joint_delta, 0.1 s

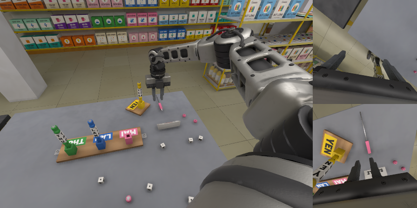R joints 96 49 -118 63 -72 74 37, 515 -397 85, -7 4 -100, -46 -89 0, 27. L joints 100 78 -94 110 -86 95 -147, 385 371 202, 0 0 -100, 0 -100 0, 110. Torso joints 467. Base. Camera 106 -53 499, 59 -48 -65, -63 -78 0

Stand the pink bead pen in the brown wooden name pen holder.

R418440520333532487393500
